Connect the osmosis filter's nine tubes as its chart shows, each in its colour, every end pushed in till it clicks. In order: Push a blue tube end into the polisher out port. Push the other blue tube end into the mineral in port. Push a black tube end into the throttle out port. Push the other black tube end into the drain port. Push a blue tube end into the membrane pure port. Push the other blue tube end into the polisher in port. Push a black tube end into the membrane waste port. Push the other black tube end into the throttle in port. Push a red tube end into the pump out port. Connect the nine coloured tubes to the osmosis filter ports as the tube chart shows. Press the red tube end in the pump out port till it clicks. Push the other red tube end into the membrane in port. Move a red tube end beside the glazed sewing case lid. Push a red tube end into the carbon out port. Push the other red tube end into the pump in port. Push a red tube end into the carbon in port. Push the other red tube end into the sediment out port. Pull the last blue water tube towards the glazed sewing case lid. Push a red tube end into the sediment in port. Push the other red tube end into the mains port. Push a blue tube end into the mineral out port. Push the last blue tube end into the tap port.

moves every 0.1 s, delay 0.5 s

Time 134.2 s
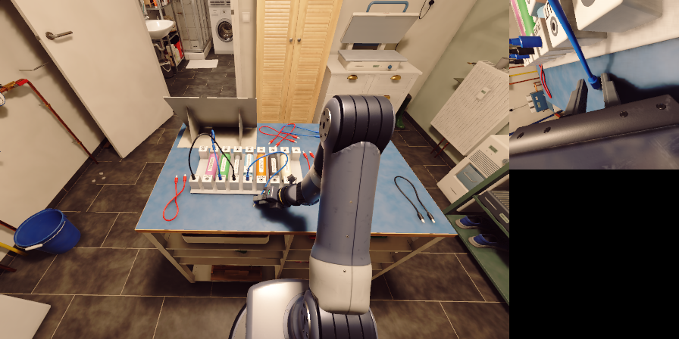C548 R505672359432567530571570507024e545551318

hold
hold
hold
R501496500501500500500
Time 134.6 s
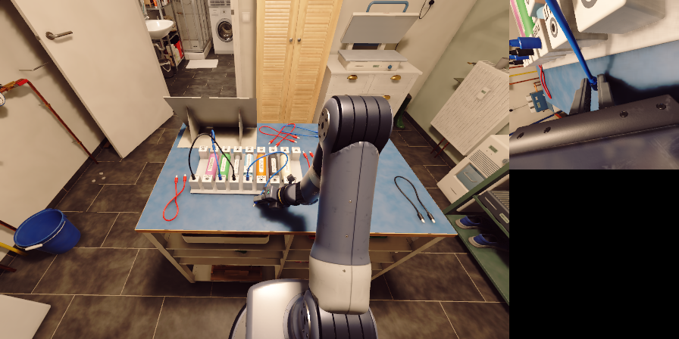C548 R505672360432567530571570507012e545551319

R501491500502500500500
R501482500504500500500
R502475501506499500500
R503468504509498499500
R503463507511497499500
R502463511513494499500
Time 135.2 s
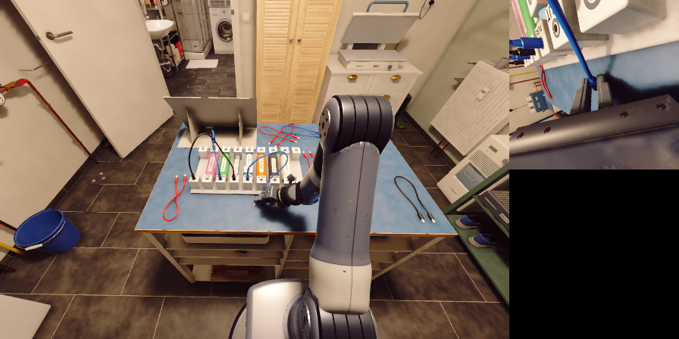C548 R505671360432566531571570508012e545551318

R502465516515492498500
R503470520515491497500
R502475523514490497500
R501481525513488496500
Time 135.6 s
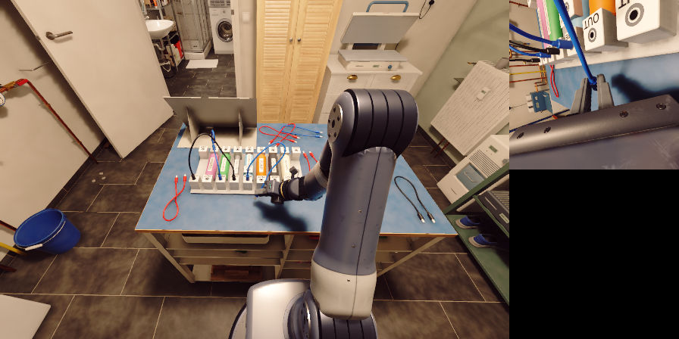C548 R506659362432563536572568517012e545545310

R500486525512488496500
R499489526512488496500
R496491526512487496500
R493493526512487496500
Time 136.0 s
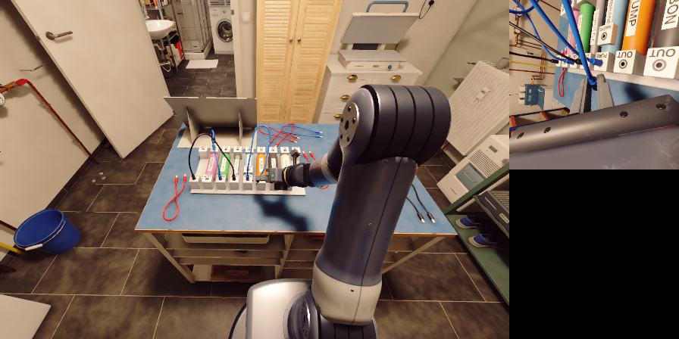C548 R506645369429558541570559539012e545539301

R489495525511487495500
R485497524511486495500
R482498524511486496500
R477499524510486496500
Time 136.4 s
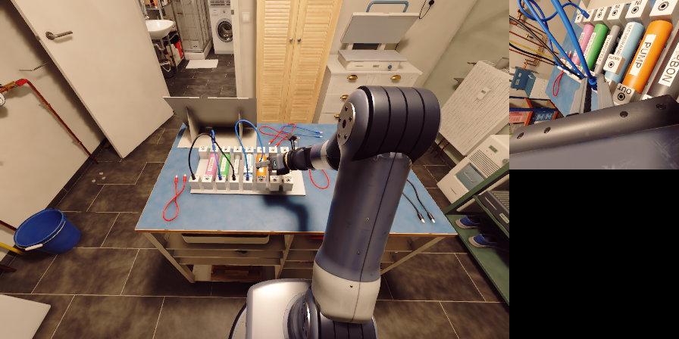C548 R506640381425555537564545562012e546541305

R472501524510485496500
R468503523510485497500
R465505523510486497500
R463508522510487497500
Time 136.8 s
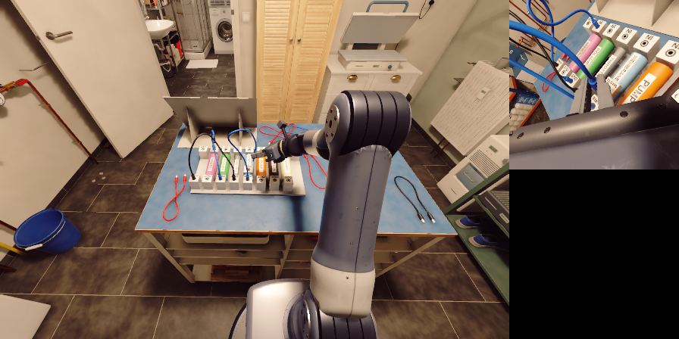C548 R500638392422555530551529581012e545546312

R464511520509488498500
R470513516508490498500
R478514511506492499500
R487511506503495500500
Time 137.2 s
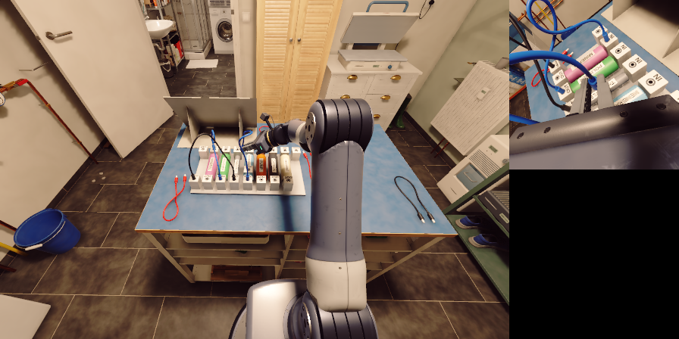C548 R487639403419555520532514594012e540555322

R494507502501498500500
R499503500
hold
hold
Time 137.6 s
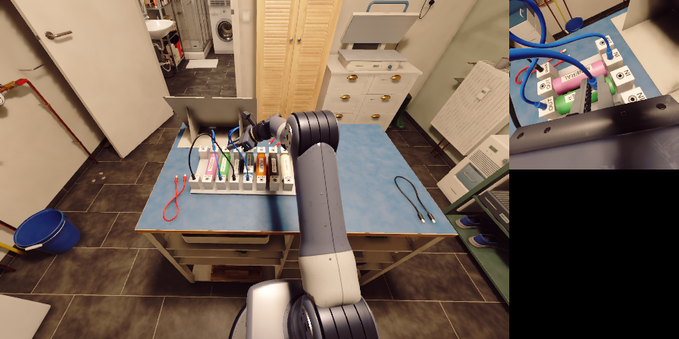C548 R473645411418556513516501599012e533566331

hold
hold
hold
R501498499
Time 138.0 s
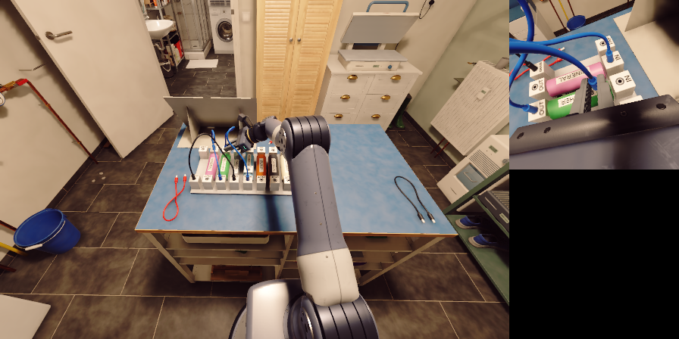C548 R470648412418556511513499599012e531571334

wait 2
R501499499
hold
R501499500
R500500504
R499501508
R497502514
R496502518
R496504518
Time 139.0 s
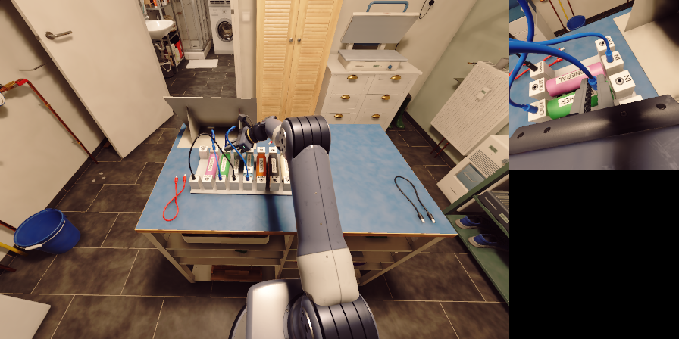C548 R470648412418556511513499599012e531571334

R497505515500500501500
R499505509
R500504502
hold
